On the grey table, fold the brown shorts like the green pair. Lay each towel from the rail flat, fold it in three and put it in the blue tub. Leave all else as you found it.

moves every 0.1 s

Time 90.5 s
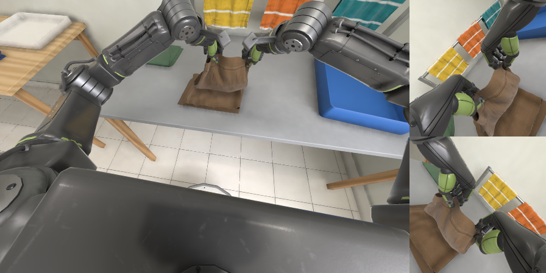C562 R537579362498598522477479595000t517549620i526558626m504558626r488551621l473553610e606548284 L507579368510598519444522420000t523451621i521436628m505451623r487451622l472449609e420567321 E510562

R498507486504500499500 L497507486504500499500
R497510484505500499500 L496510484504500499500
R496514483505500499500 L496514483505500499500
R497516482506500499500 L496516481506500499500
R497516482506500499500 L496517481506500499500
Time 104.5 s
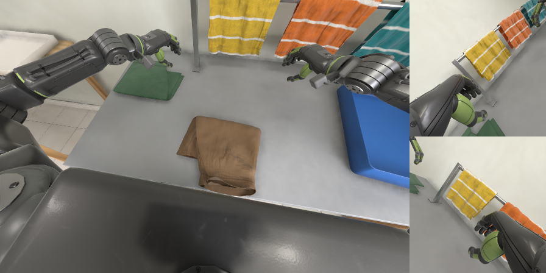C562 R574583360486585550477448582039t514520624i521574625m504574626r487574622l472576610e627548251 L469583379532585541448552432039t514480625i521426625m504426625r488425622l472423609e382560296 E510562

R502504512509504513500 L510504512505496485500
R501504512510504513500 L510504511504496485500
R500504512509504513500 L510504510504496485500
R501504511507505513500 L509504509503495485500
R501504509505505514500 L508504508500495485500
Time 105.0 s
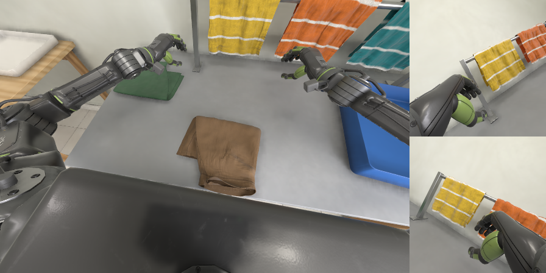C562 R575585367471571565498432573039t514519624i521574625m504574626r487574622l472576610e625566251 L476585386551570550471568433039t514480625i521426625m504426625r488425622l472423609e387576296 E510562

R501503509502506515500 L507503508497495486500
R500503509499506515500 L507503508494494487500
R499503509497506515500 L507503508492494487500
R498503509497506515500 L508502508492494487500
R498502509497506515500 L508502508492494487500
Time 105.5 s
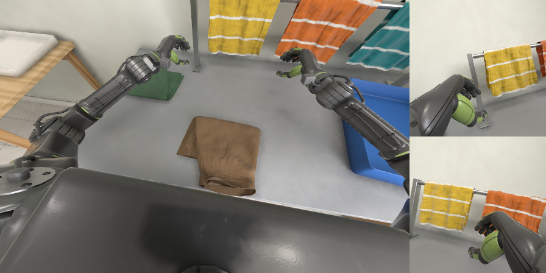C562 R574587373459561568525436573040t514519624i521574625m504574626r487574622l472576610e620578254 L480587391563561548496564423039t514480625i521426625m504426625r488425622l472423609e396589297 E510562

R498502509497506515500e492511508 L508503507492494487500
R498502509497506515500e491511508 L507503506492494487500
R497502508497505514500 L507502507492494487500
R497503508497505514500 L507502507492495487500
R497503508497506515500 L506502506493495487500e518513501
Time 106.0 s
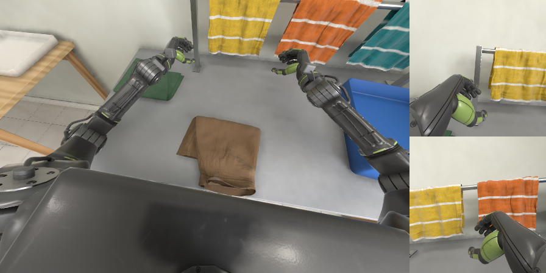C562 R573589378450552569549451572040t514519624i521574625m504574626r487574622l472576610e615585258 L485589395572552546519548415039t514480625i521426625m504426625r488425622l472423609e406598297 E510562

R496502507497506515500 L506502505492494487500e519513500
R496501507497506515500 L506502505492494487500e520513500
R496502506497506515500 L506502505492494487500
R495503506497506515500 L506502504492494487500
R495502506497505515500 L505502504492494487500
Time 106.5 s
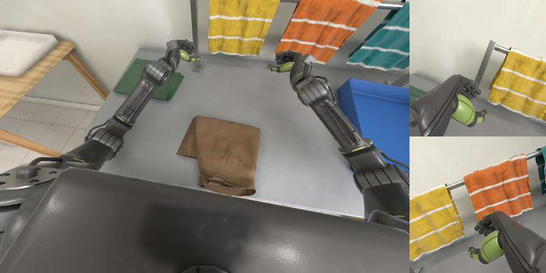C562 R571590382444540573568473568040t514519624i521574625m504574626r487574622l472576610e608593261 L488590398579540547539527412039t514480625i521426625m504426625r488425622l472423609e417605297 E510562

R495501506497505515500 L505502504492494487500
R494502505497506515500 L505502503493495487500
R493502504497506515500 L504502502493495487500
R493501504497506514500e486509506 L504502502492494487500
R493501503497506514500 L504501502492494487500
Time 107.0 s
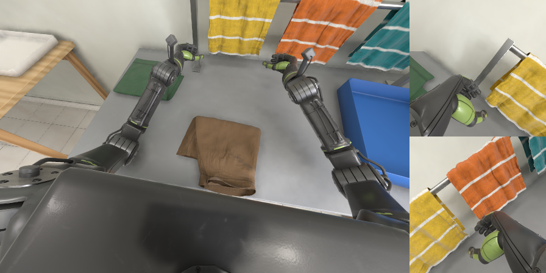C562 R568591386442528577580498561040t514519624i521574625m504574626r487574622l472576610e600599265 L491591400582527550551502414039t514480625i521426625m504426625r488425622l472423609e429611295 E510562

R494501502497505514500 L503500501493495488500
R494501502498504512500 L502501500493495490500
R495501502498503509500 L504502498494497492500
R503499499500499497500 L499500500500500500500
hold
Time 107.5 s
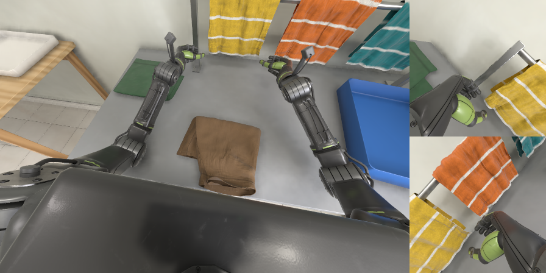C562 R566592387443521579582512556040t514519624i521574625m504574626r487574622l472576610e596602266 L492591402582522552555491417039t514480625i521426625m504426625r488425622l472423609e433612295 E510562

hold
hold
hold
L499496500
L499493499
L499490499
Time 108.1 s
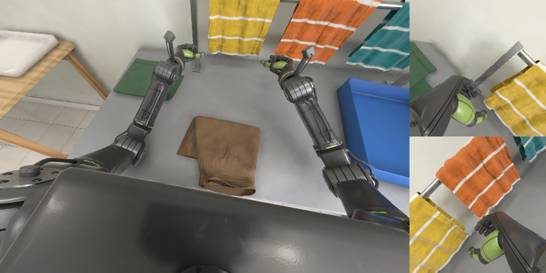C562 R566592387442522579582510557040t514519624i521574625m504574626r487574622l472576610e596601266 L491590401583522552555491417039t514480625i521426625m504426625r488425622l472423609e433612295 E510562

L500491499
hold
hold
hold
hold
Le495497502
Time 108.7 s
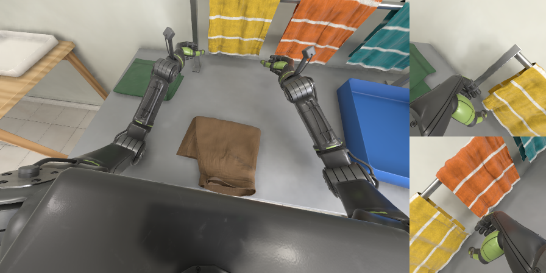C562 R566592387442522579582510557040t514519624i521574625m504574626r487574622l472576610e596601266 L492588401583522552555491417039t514480625i521426625m504426625r488425622l472423609e433611295 E510562

L500498499e483491506
Le473485510
L499499499e471481511
Le472479511
Le474477512
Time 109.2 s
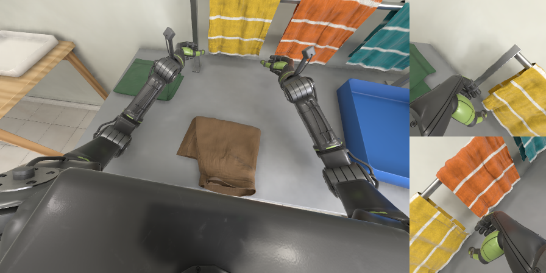C562 R566592387442522579582510557040t514519624i521574625m504574626r487574622l472576610e597602266 L492588401582522552555491417039t514480625i521426625m504426625r488425622l472423609e420603300 E510562

Le477477512
Le480475511
Le482474511
Le485474511
Le487475510
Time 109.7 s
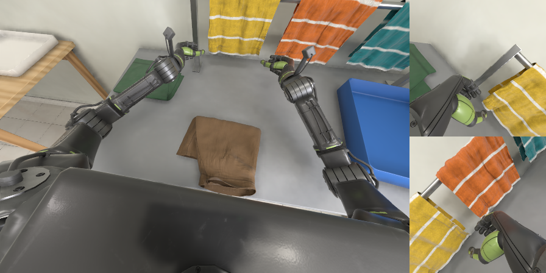C562 R566592387442522579582510557040t514519624i521574625m504574626r487574622l472576610e597601266 L492588401582522552555491417039t514480625i521426625m504426625r488425622l472423609e410590306 E510562

L499499499
Le497493502
hold
L500498499
hold
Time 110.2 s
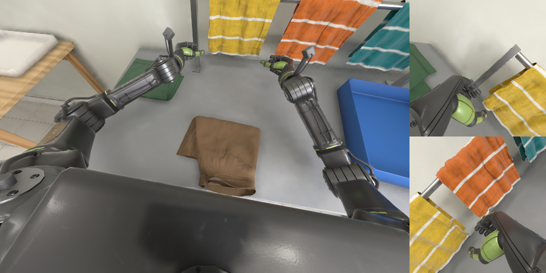C562 R566592387442522579582510557040t514519624i521574625m504574626r487574622l472576610e597601266 L491588401583522552555491417039t514480625i521426625m504426625r488425622l472423609e407585308 E510562

hold
Re508492502
Re516483503
Re517480504
Re516479504
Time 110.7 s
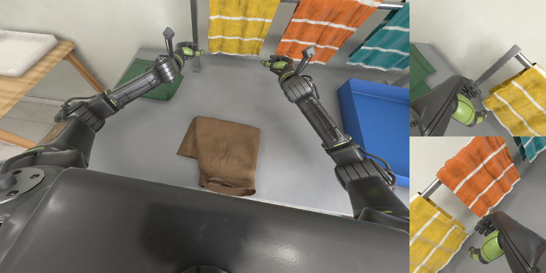C562 R566592387442522579582510557040t514519624i521574625m504574626r487574622l472576610e602596266 L491588401583522552555491417039t514480625i521426625m504426625r488425622l472423609e407585308 E510562

Re515479504
Re513479505
hold
Re503494502
hold
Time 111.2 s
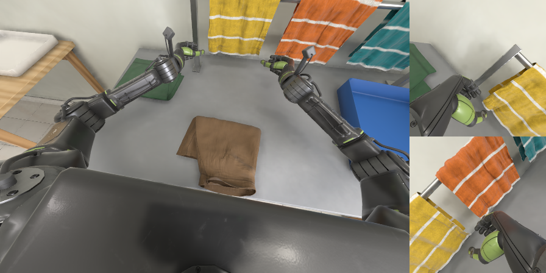C562 R566591387442522579582510557040t514519624i521574625m504574626r487574622l472576610e607588268 L492588401583522552555491417039t514480625i521426625m504426625r488425622l472423609e407585308 E510562

R500499499
hold
hold
L500500499
Re498497500 Le502498499
R500500499e496495499 Le503495498
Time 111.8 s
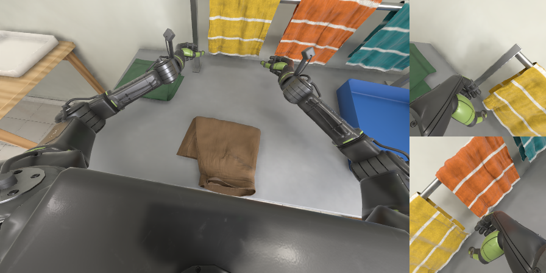C562 R566593387442522579582510557040t514519624i521574625m504574626r487574622l472576610e607589268 L492589401583522552555491417039t514480625i521426625m504426625r488425622l472423609e408586308 E510562

Re495493498 Le503493497
R499500499e495492498 Le504493496
Re494491498 Le504492496
Re494492498 Le504491496
R500499498e494492498 L500499499e504492496
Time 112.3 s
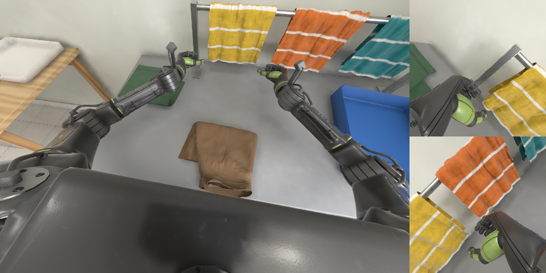C562 R566603387442522579582510557040t514519624i521574625m504574626r487574622l472576610e605593266 L492599401583522552555491417039t514480625i521426625m504426625r488425622l472423609e409591305 E510562

Re495493498 Le504493497
R499498499e495495499 L500498499e503494498
Re497497500 Le502497499
hold
hold
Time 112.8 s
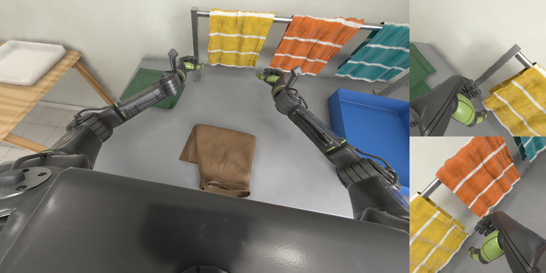C562 R566607386442522579582510557040t514519624i521574625m504574626r487574622l472576610e603595265 L492603401583522552555491417039t514480625i521426625m504426625r488425622l472423609e410593304 E510562

hold
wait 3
R500499501500501500500 L501500500500499500500
R499499502500502500500e492506502 L502502501500498500500e509508499
R498499503500503500500 L503503502499498499500e511510498
R499500503 L503503502499498499500
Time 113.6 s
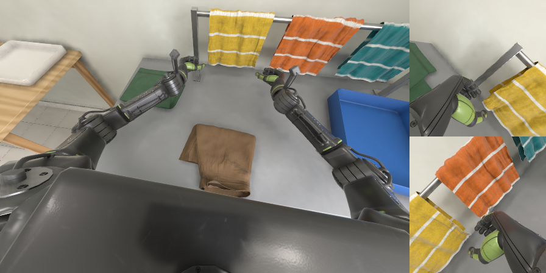C562 R566607388444522580583510555040t514519624i521574625m504574626r487574622l472576610e601597266 L492604402582522554556490418039t514480625i521426625m504426625r488425622l472423609e413595304 E510562

R499500503500502501500 L504502501500498500500
R499500502500503501500 L503502501500497500500
R499500502e490507502 L503502502500497499500
R498499503500502500500e490507503 L503502502500498499500e511507499
R498500503500502501500 L503502502499498500500e511507499
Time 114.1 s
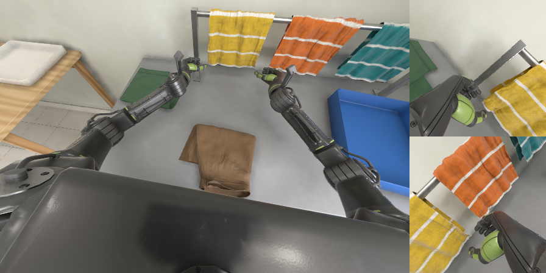C562 R565608390447522582585511551040t514519624i521574625m504574626r487574622l472576610e597600267 L494606404579521557560490421039t514480625i521426625m504426625r488425622l472423609e417599303 E510562

R499500503500503501500 L503502502499498500500
R499499504 L503501502500498499500
R498500504500502500500 L503502502500497499500
R498499503500503500500e489506504 L503502503
R499500503500503501500e489506503 L504502503500498500500
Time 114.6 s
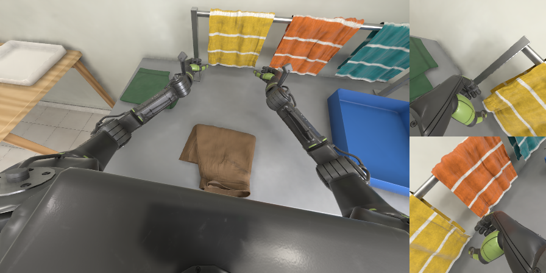C562 R565608392451522584587512547040t514519624i521574625m504574626r487574622l472576610e593602269 L496608406577521560563488423039t514480625i521426625m504426625r488425622l472423609e422601303 E510562

R499500503500502501500e490504504 L503501502499497500500e512505499
R498499504500502500500 L503501502499497499500
R498500504500503500500 L503502502500498499500
R498499504500503501500 L504500503500498500500
R498499503500502501500 L503501503499497500500
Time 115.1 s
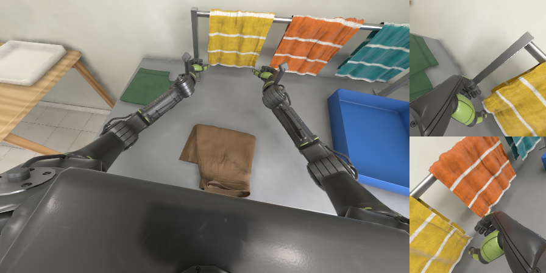C562 R564609395455521587589513543040t514519624i521574625m504574626r487574622l472576610e588603271 L498609408574522563566487426039t514480625i521426625m504426625r488425622l472423609e428603303 E510562

R499499503500502500500 L503500503500497499500e513504499
R499500504500502500500 L503501503500498499500e513505499
R498499505500502501500 L503501503500498500500e511503500
R498499504500502501500 L503500503500498500500e511501501
R499499504500502500500 L503500503e511501501
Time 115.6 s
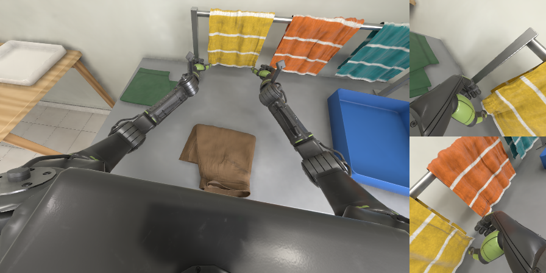C562 R564609398458521588591515540040t514519624i521574625m504574626r487574622l472576610e585603274 L500610410572521566569486429039t514480625i521426625m504426625r488425622l472423609e434604303 E510562

R498500504 L503500503500499500500
R498500504 L503500503
R499499504 L503499504
R500499505 L502500504
R499499505 L502500503
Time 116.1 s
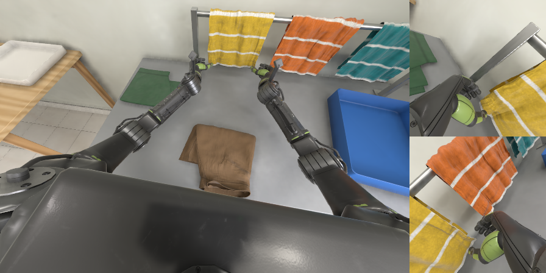C562 R564610401459521589591514539040t514519624i521574625m504574626r487574622l472576610e582603276 L501611413571521567570486430039t514480625i521426625m504426625r488425622l472423609e437604304 E510562

R499499504 L502499503
R499499504 L502499504
R499499504 L502499504
R499500504 L502500504
R498499505 L502499503
